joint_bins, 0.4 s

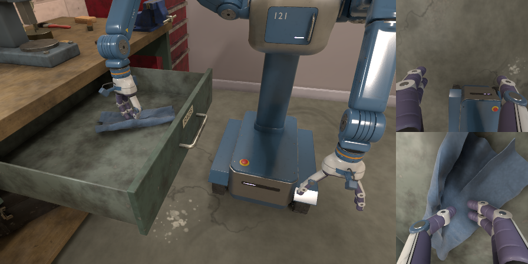R joints 139 49 90 137 45 -70, 507 -471 647, 4 8 -100, -41 -91 -9, 20, tips 0 -19 145, 12 18 146, -12 18 146. L joints 113 -7 82 6 -26 92, 589 176 540, 5 -1 -100, 1 -100 1, 126, tips 0 75 145, 12 -74 147, -12 -74 147. Torso joints 484. Camera 1103 -30 1085, -76 -26 -59, -30 95 -3

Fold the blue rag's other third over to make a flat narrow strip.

128 124 131 126 127 134 164 128 104 129 128 159 126 128 158 127 128 128 128 128 128 128 255 128 128 128 128 128 128 128 128 128 128
